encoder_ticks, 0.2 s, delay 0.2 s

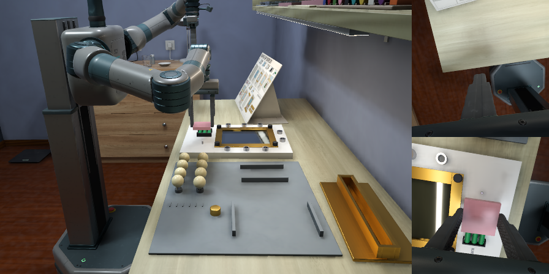R joints 80 41 -77 129 88 -100 -3, 467 -172 92, 0 -1 -100, -100 2 0, 65. L joints 120 66 -86 128 -61 106 -114, 403 339 301, 0 0 -100, 0 -100 0, 0. Torso joints 633. Base. Camera 557 -1406 512, -6 93 -36, 100 5 -3
2958,2520,1174,3511,3049,907,2013,65,3412,2804,1068,3504,1357,3256,756,0,633,0,0,2048

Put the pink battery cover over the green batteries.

2936,2412,1146,3474,3001,917,2084,55,3413,2804,1068,3504,1358,3256,757,0,633,0,0,2048
